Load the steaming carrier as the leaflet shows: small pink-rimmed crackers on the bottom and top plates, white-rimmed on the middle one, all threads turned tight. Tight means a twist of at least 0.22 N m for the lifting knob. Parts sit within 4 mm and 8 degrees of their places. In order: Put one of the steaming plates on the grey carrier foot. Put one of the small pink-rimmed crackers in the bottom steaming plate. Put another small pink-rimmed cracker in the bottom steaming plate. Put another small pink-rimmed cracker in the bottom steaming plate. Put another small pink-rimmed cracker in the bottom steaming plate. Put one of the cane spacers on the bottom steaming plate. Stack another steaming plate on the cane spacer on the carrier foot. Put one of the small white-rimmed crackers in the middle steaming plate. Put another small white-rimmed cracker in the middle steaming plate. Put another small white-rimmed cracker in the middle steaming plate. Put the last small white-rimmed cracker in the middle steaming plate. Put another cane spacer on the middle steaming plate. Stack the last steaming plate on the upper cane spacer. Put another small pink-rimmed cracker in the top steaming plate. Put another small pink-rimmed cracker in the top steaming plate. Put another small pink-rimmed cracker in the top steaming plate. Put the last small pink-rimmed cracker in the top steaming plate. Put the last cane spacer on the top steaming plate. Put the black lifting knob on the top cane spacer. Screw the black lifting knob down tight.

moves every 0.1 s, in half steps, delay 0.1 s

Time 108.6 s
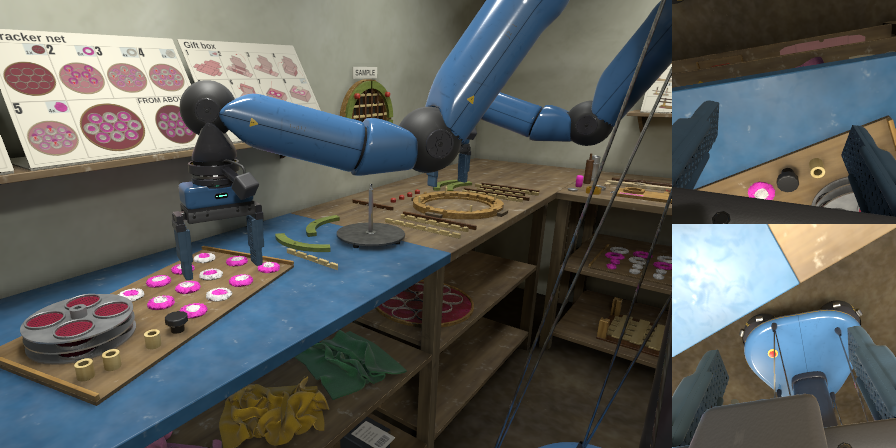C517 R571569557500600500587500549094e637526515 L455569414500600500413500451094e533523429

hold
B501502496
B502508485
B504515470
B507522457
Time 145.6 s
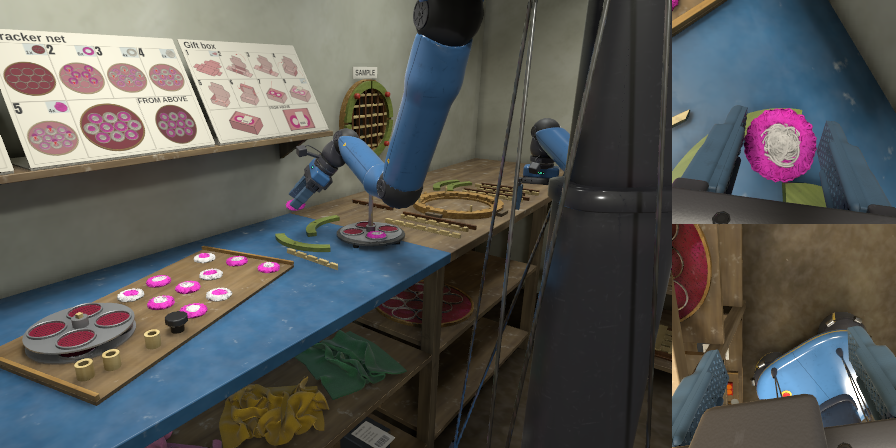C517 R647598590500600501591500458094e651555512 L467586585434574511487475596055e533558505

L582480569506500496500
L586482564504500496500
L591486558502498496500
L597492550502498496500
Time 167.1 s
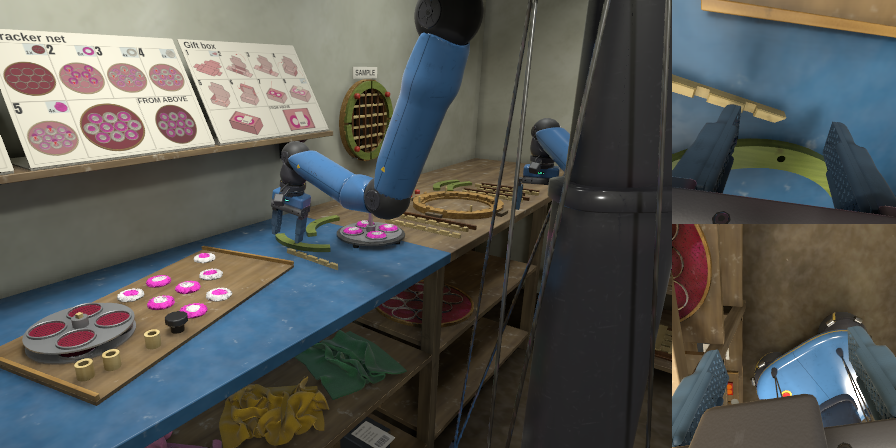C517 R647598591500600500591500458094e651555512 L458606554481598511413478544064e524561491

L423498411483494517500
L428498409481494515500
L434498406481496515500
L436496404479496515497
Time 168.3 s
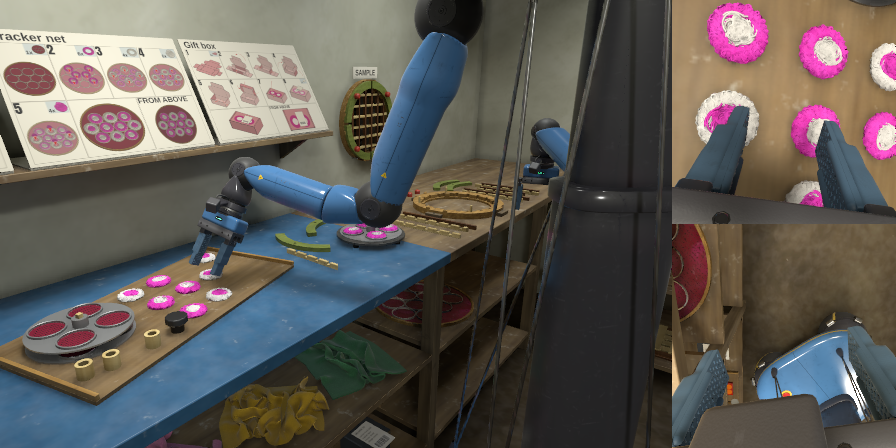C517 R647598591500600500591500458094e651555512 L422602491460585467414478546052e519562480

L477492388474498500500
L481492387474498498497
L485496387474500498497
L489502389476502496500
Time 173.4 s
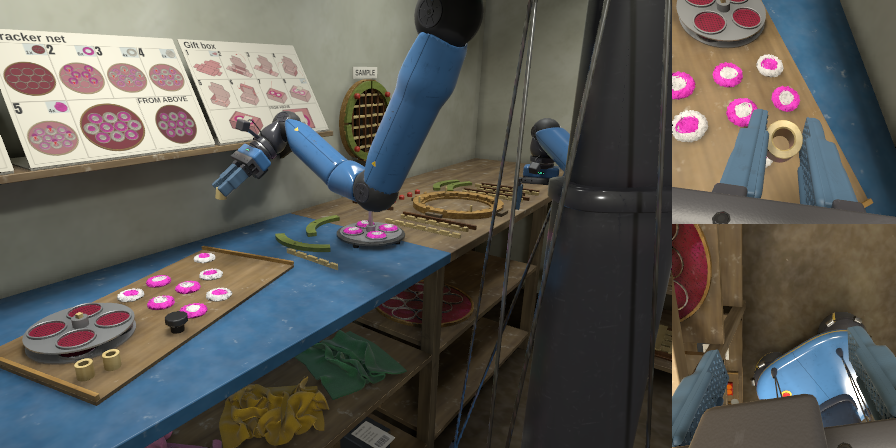C517 R647598591500600500591500458094e651555512 L428564527431560459445493583026e519558496

L565496584502518498500
L567498584502520496500
L571500581500520496500
L575500577500520496500
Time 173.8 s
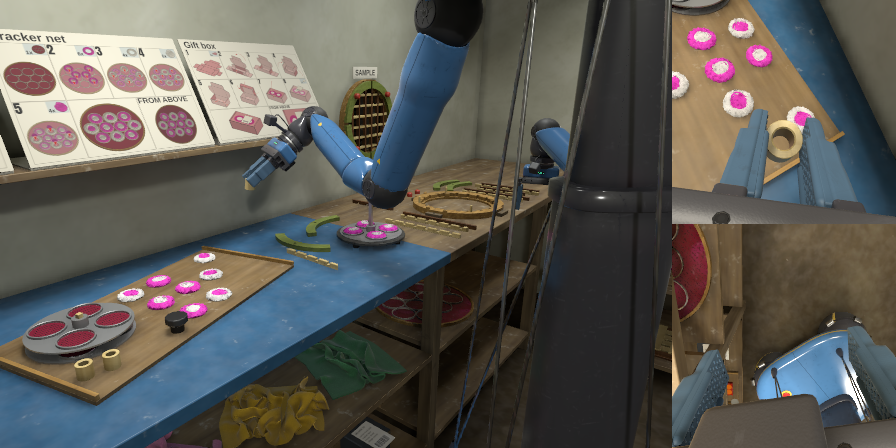C517 R647598591500600500591500458094e651555512 L443563547427562470457493590026e525557501

L578502573500520496500
L580504571500520496500
L584504567500520496500
L586504566498522494500
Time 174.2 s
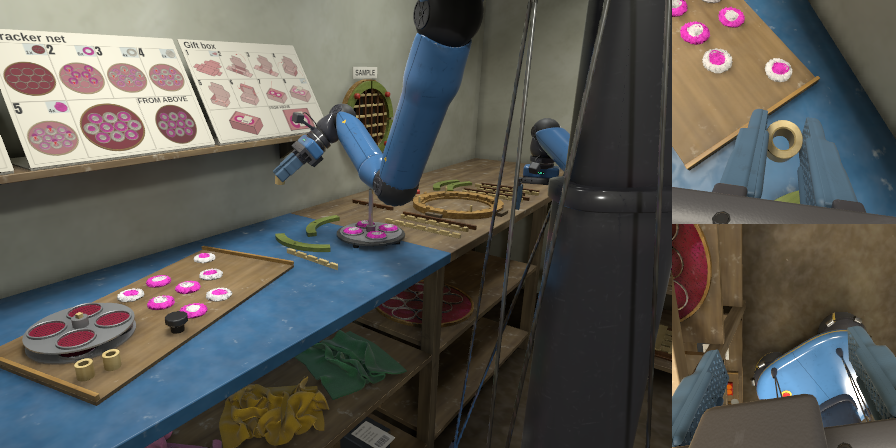C517 R647598591500600500591500458094e651555512 L462564565425564483473494596026e533557506

L588506562498522494500
L591508556498522496500
L595508552498522496500
L597508548498522496500
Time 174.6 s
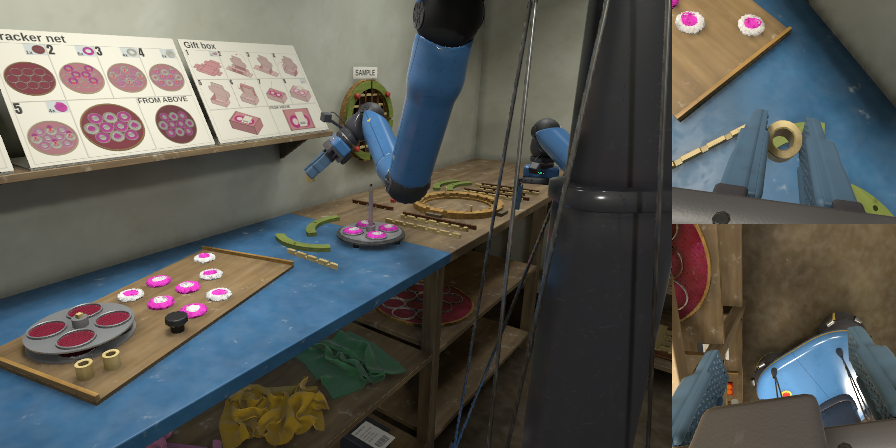C517 R647598591500600500591500458094e651555512 L480565576425566493487496599026e538557508

L597510546498524494500
L598510542496524494500
L600510536496524496500
L596510532496524496500
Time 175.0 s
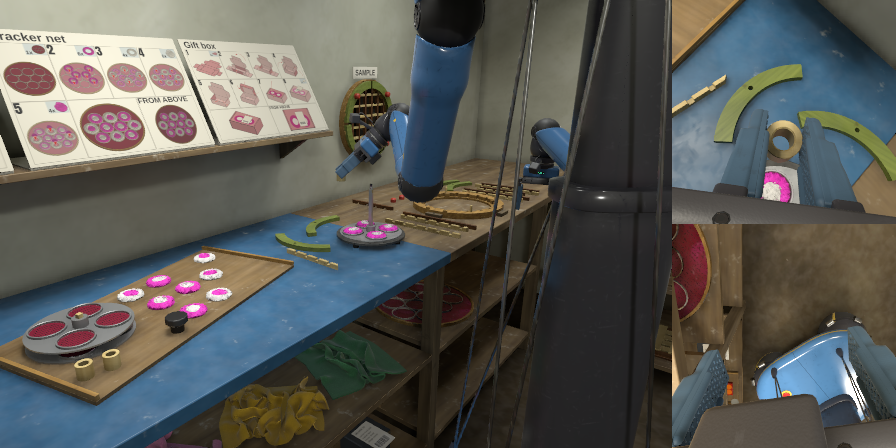C517 R647598591500600500591500458094e651555512 L501567587427569505505498600026e545556510

L583508523498520496500
L563506516498514496500
L534504508498508498500
hold
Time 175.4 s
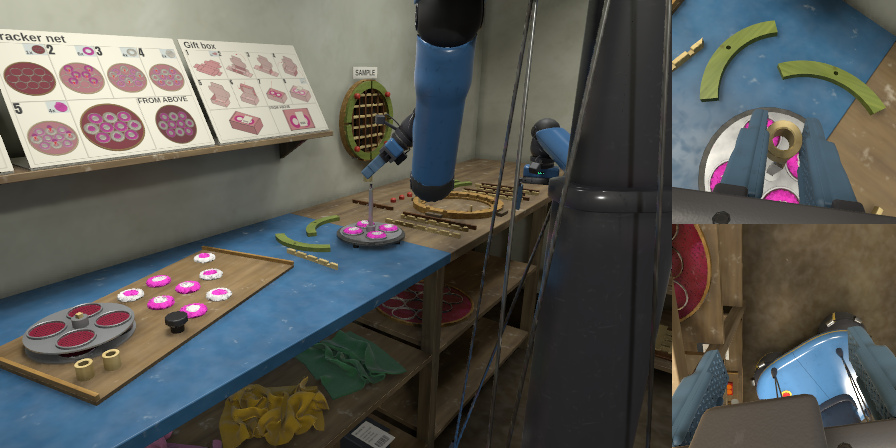C517 R647598591500600500591500458094e651555512 L520569592430570514519500598026e551556510

hold
hold
L500498500
hold
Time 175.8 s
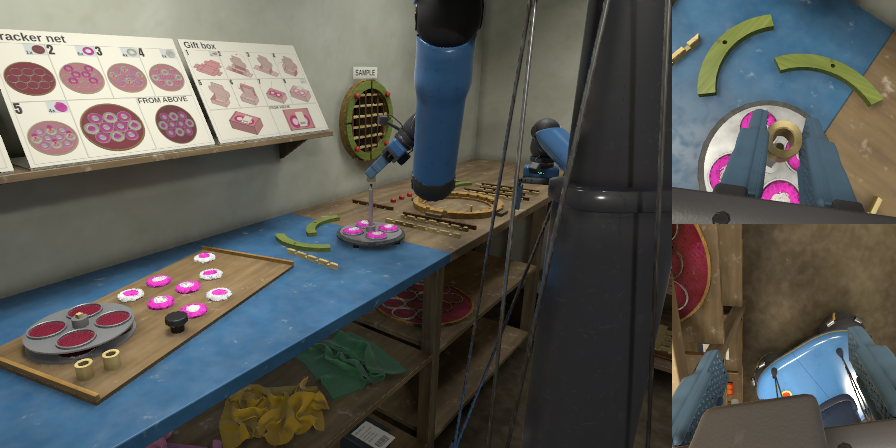C517 R647598591500600500591500458094e651555512 L521569592431571514520500598026e552556510

hold
L500498500
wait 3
L500510500
L500522498
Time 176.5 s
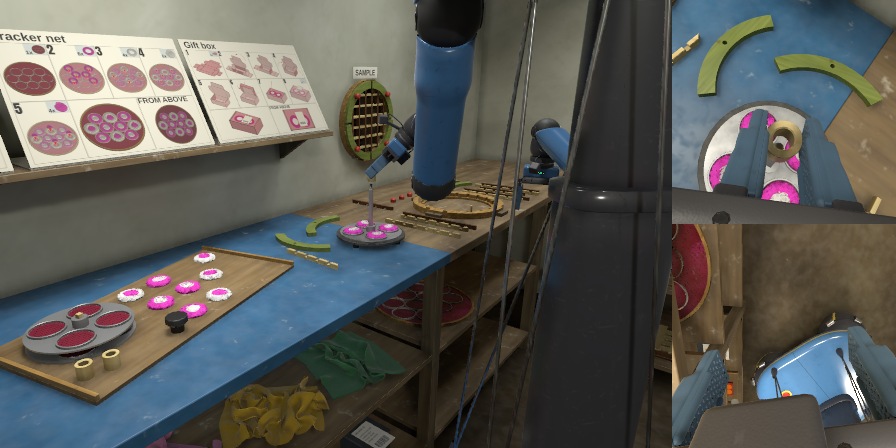C517 R647598591500600500591500458094e651555512 L521569593431571514520500598026e552556510

L500528498
L500528500
L500528500
L500532500
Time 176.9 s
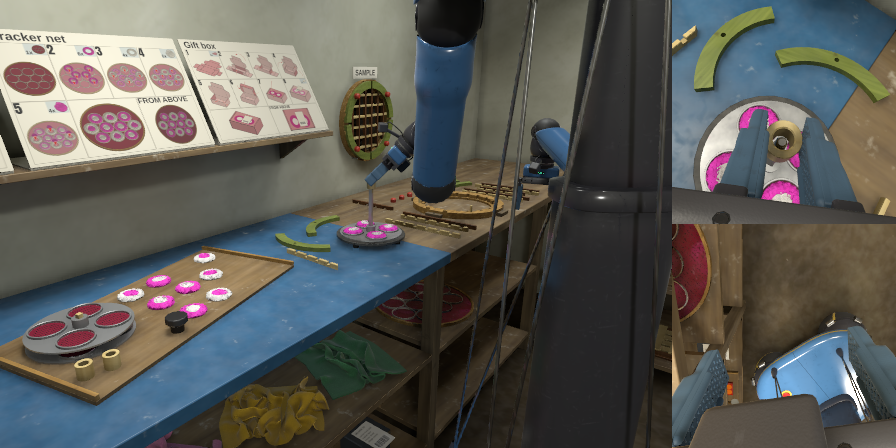C517 R647598591500600501591500458094e651555512 L521576592431571514520500598026e552557508

L502550500
L502568500
L500576498
L500576498
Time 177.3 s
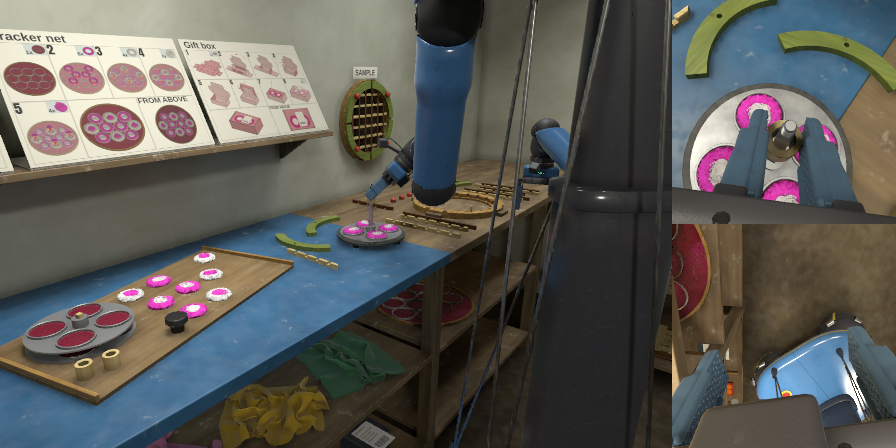C517 R647598590500600501591500458094e651555512 L521590592431571514520501598026e551558506

L500566500
L500554500
L500538500
L500524500502502500514
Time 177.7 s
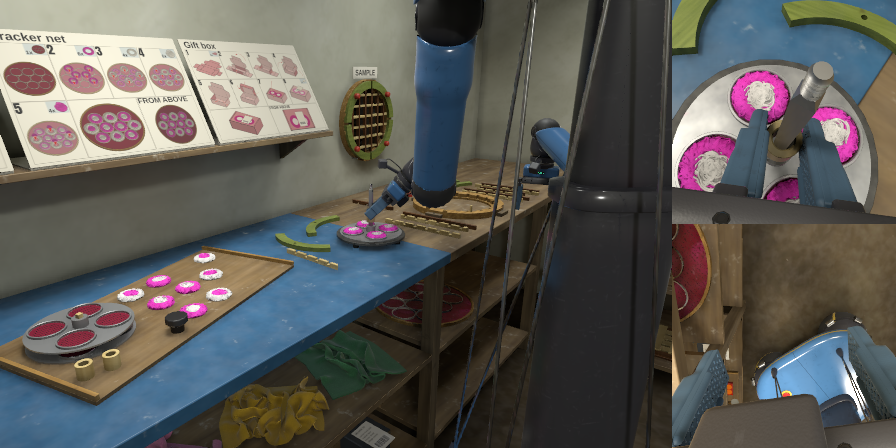C517 R647598591500600501591500458094e651555512 L521602592431571514520500598026e551558505

hold
L502502498500500500500
hold
L500500500
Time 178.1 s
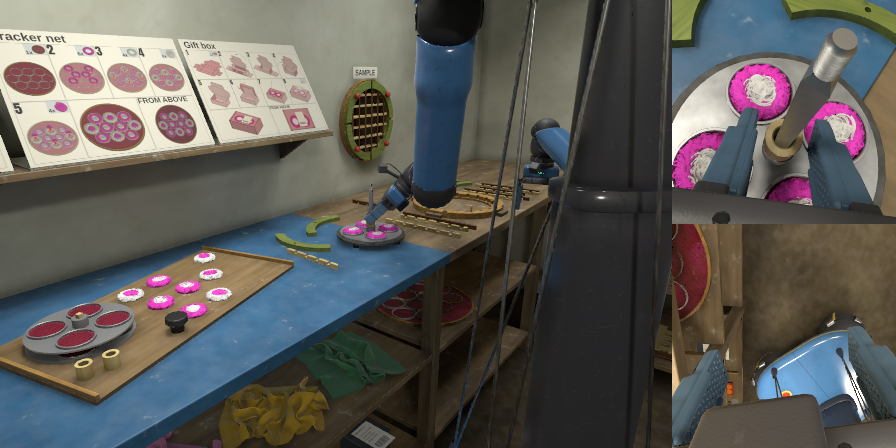C517 R647598591500600500591500458094e651555512 L521604592431570515521500598040e551559504

hold
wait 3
L520478495
L541456487
L550444465494498498500
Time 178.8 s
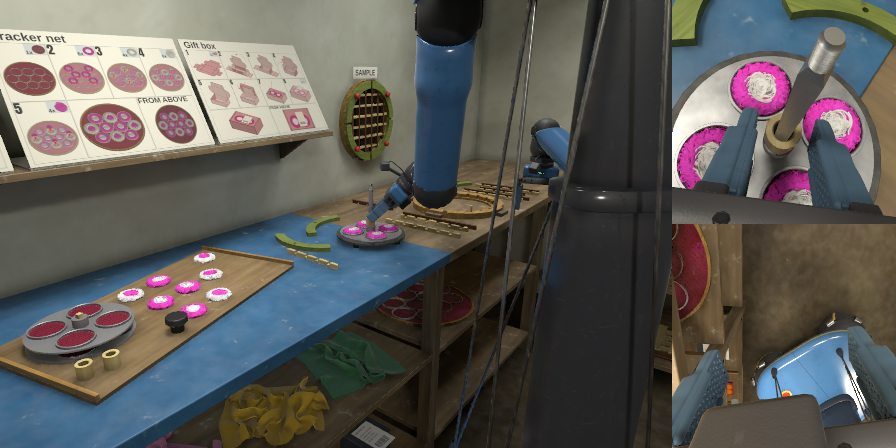C517 R647598591500600500591500458094e651555512 L525599591431571515521500598040e553559504

L540448440488494497500
L501470422482488497500
L457496413478484497500
L427510421478482495500
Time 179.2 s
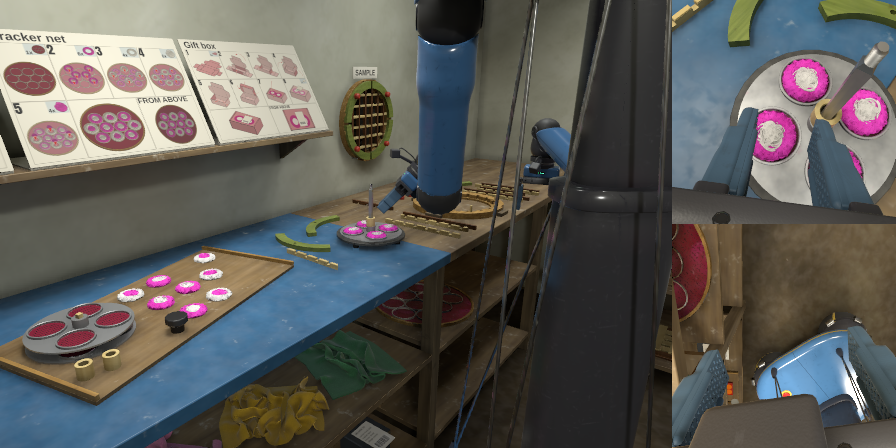C517 R647598590500600500591500458094e651555512 L526592576432573501514511598040e552561497

L412516432480480495500
L405518442482480495500
L405516448486482495500
L405516452490484497500
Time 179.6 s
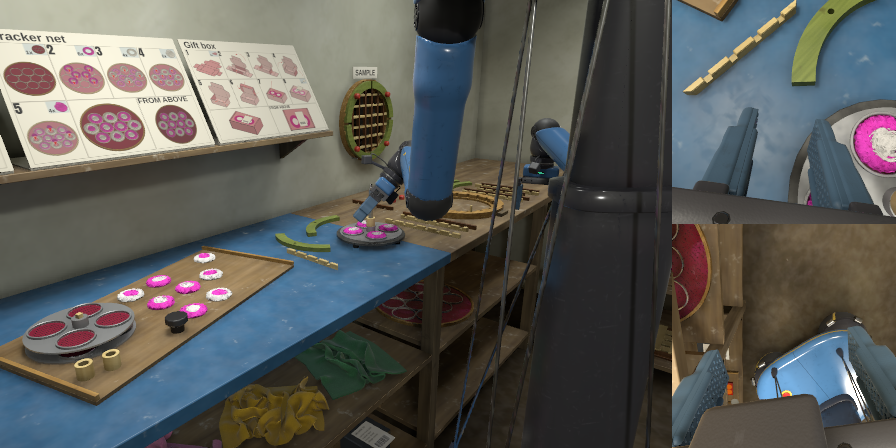C517 R647598591500600501591500458094e651555512 L508596564436575484502522597040e547563494

L405516456492484498500
L403516456492484496500
L403514456494484496510
L403512456496484498500
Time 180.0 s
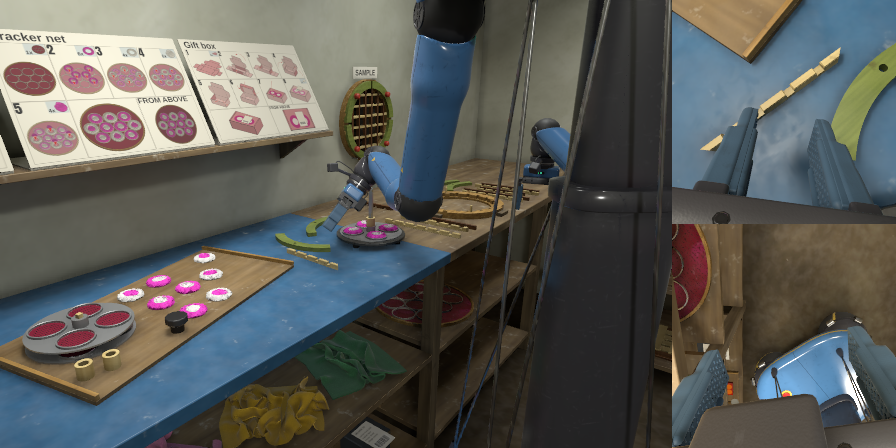C517 R647598590500600501591500458094e651555512 L487599554441576472491528596040e541563493

L405512454498486498500
L405510454500486498500
L405508452502486498500
L407506448502488498500
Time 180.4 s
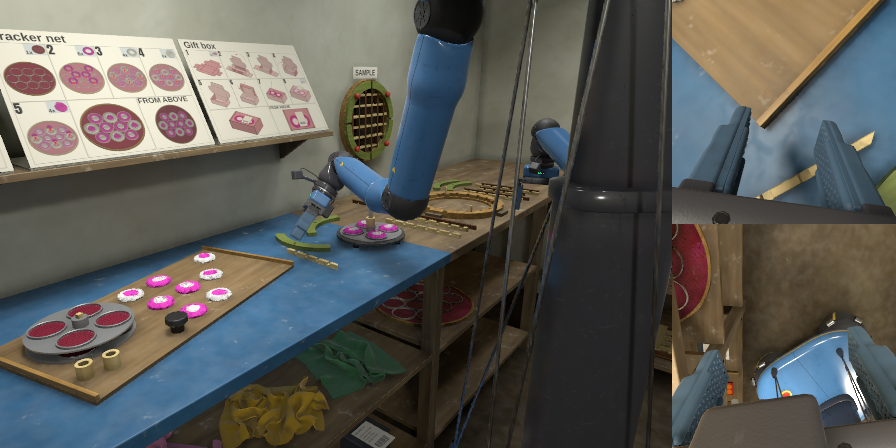C517 R647598590500600501591500458094e651555512 L464602543447577464480529593050e532562493

L407508444502488500500
L409506444502488502500
L411504442504488502500
L414504438504490502500
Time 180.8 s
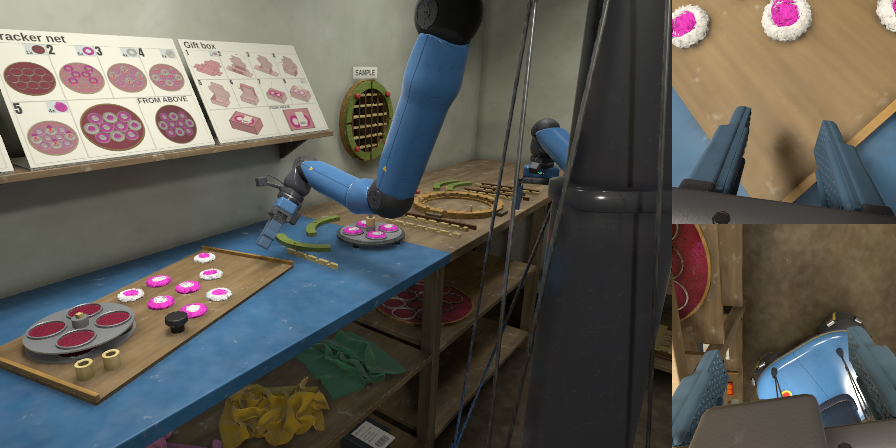C517 R647598591500600500591500458094e651555512 L444604530451578461471528592050e525560493

L414502436504490502500
L416500433506490502500
L418500429506490504500
L420500427506490504500
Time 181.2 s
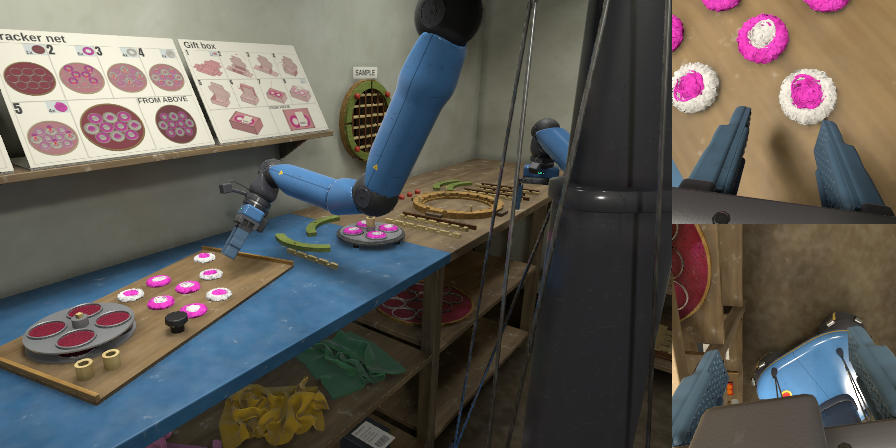C517 R647598591500600500591500458094e651555512 L428604517453579460465525590050e518559491

L425498425506490504500
L427494423506492506500
L429494419506492506500
L431494418506492506500
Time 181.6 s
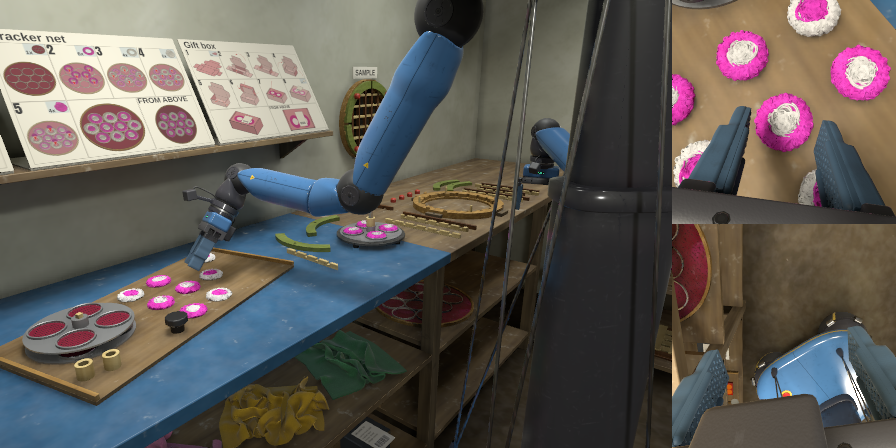C517 R647598591500600500591500458094e651555512 L411604501454579460457520588050e510557488

L433492414505492508500
L437490414505492510500
L441490412505492508500
L444488410505492510500
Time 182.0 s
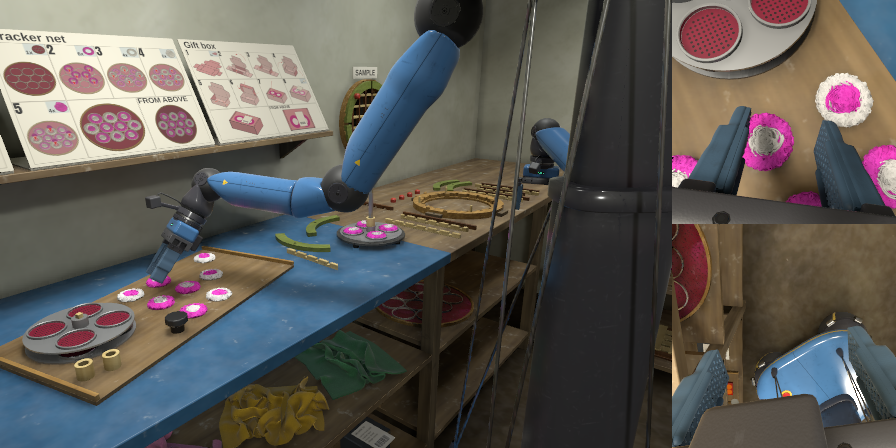C517 R647598590500600501591500458094e651555512 L395603479452578460450512586050e500553481

L446488406505492510500
L450486407507492512500
L454484409507494512500
L463486422505496510500
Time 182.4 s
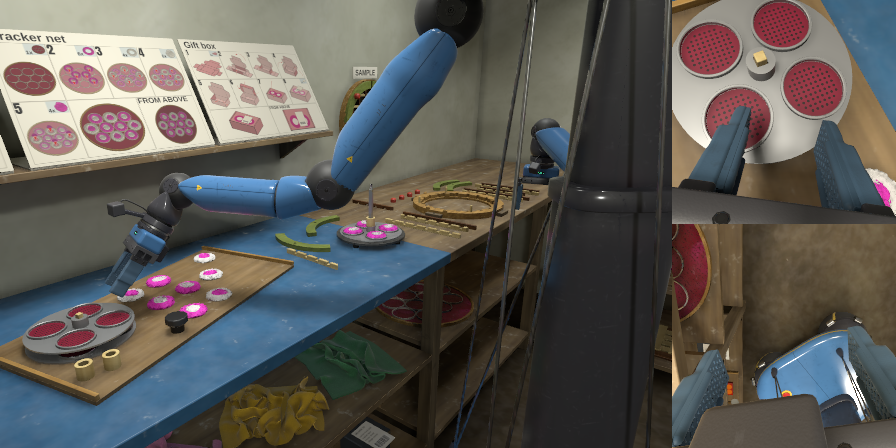C517 R647598590500600500591500458094e651555512 L385600461448576461445505583050e495550475

L472488440503496508500
L486494467502498506500
hold
hold
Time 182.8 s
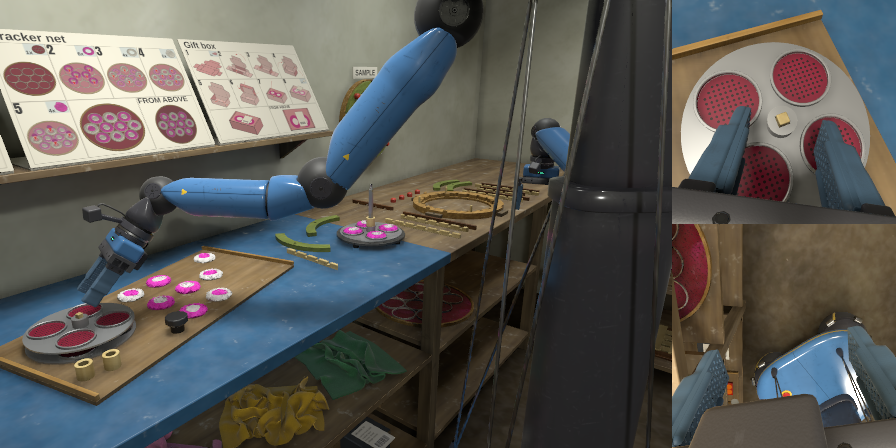C517 R647598590500600501591500458094e651555512 L380598451445574462443500582050e492548470

L500498502
hold
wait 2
L498500500
hold
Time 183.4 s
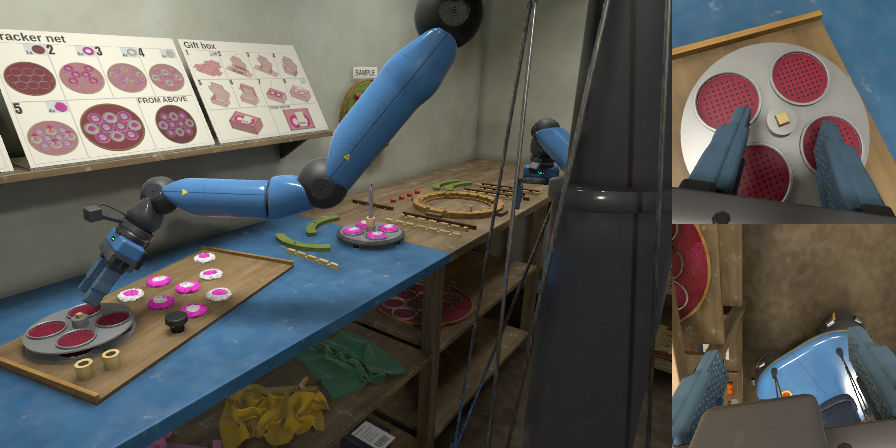C517 R647598590500600501591500458094e651555512 L379598451445574462443500582050e491548470

L500500500
hold
hold
L489520489
L475540480500498500487
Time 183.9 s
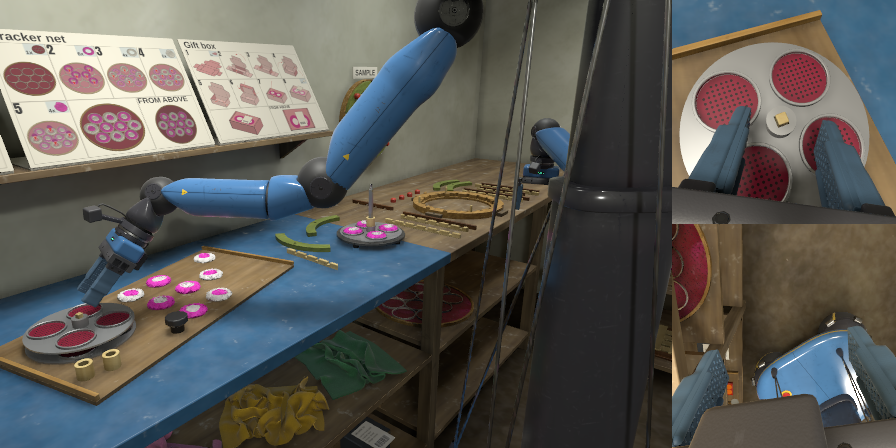C517 R647598590500600501591500458094e651555512 L379599451445574462443500582050e491548470

L475544482
L483536489
L492520494
hold
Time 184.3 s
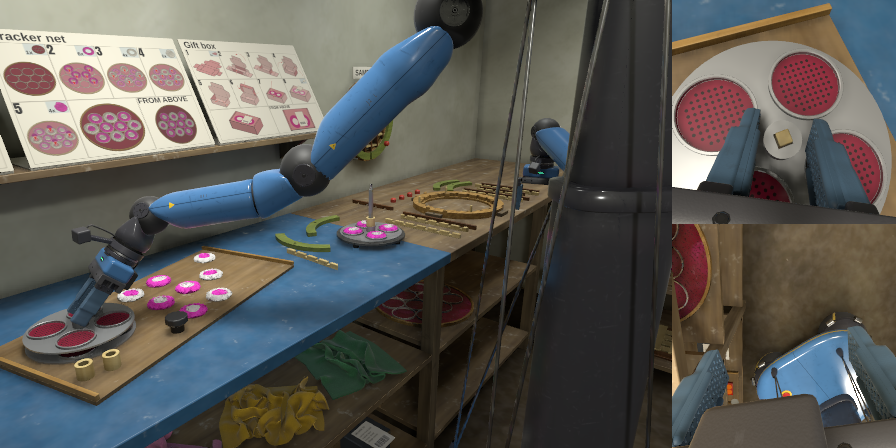C517 R647598590500600501591500458094e651555512 L374608447445574461442500582037e484542469

hold
L500500500500500500482
hold
hold
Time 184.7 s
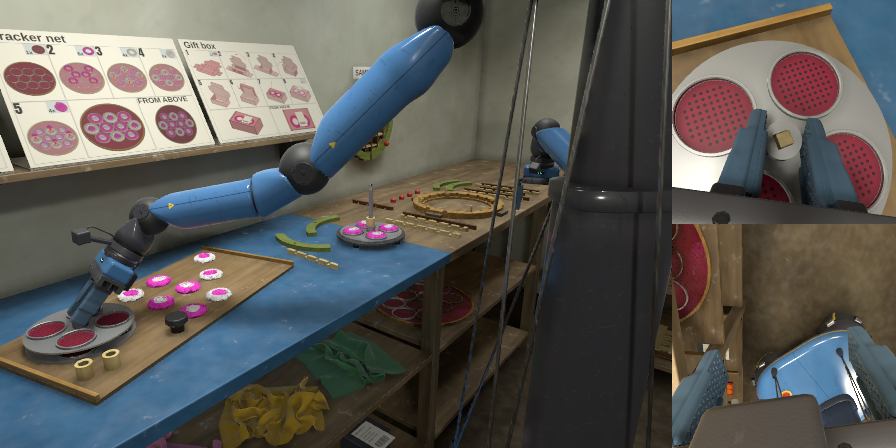C517 R647598591500600500591500458094e651555512 L375608447445574461442500582028e483541469

hold
L500496500
L500470500
L500438502
L507414512502504500500
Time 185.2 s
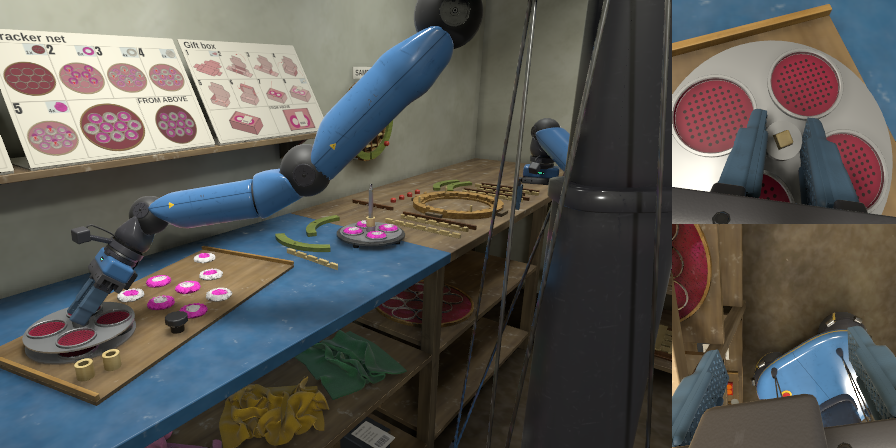C517 R647598590500600500591500458094e651555512 L375606447445574461442500582027e484542469

L516408531502506498500
L526430562502512496500
L535460588502516494500
L540482603500518494500
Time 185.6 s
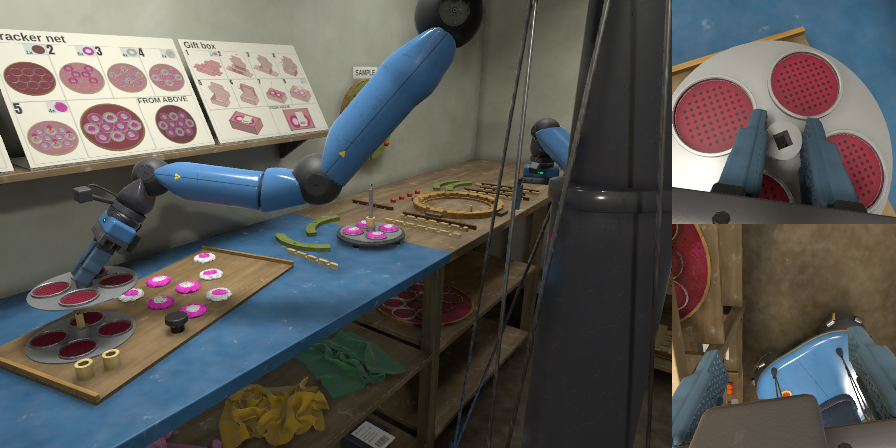C517 R647598590500600501591500458094e651555512 L379588457445576467448499585027e492549472

L539488607500520494500
L539492607502520494500
L541492607502520496500
L545492605500522496500
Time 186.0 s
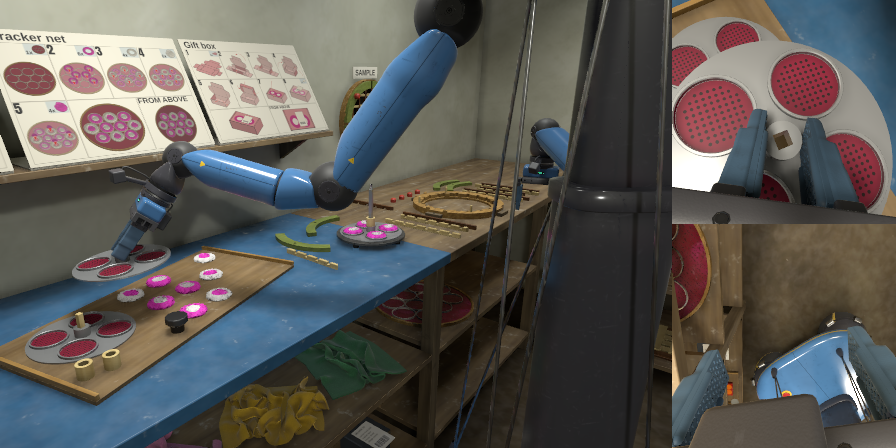C517 R647598591500600500591500458094e651555512 L388586480444579476461501592027e499553479

L548494603500522496500
L548492603500522498500
L550490601500522498500
L554488600502522500500
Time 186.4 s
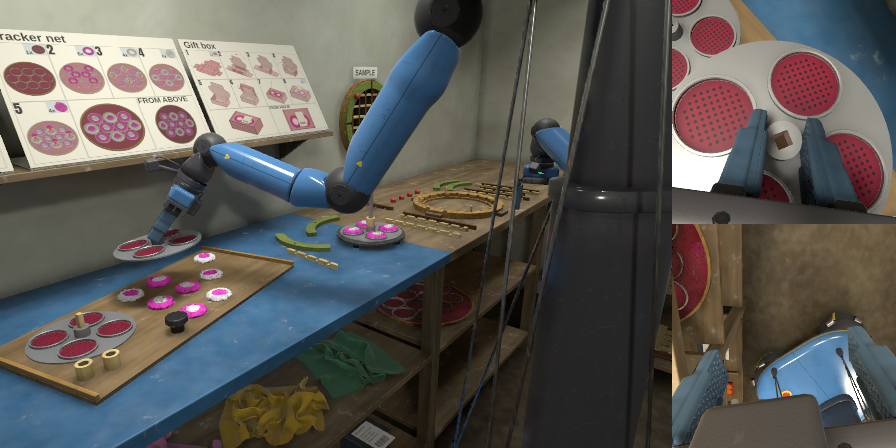C517 R647598591500600500591500458094e651555512 L398584503442580485477502597027e506555484

L556488598502522500500
L558486594500524500500
L562484594500524500500
L564484592502524500500
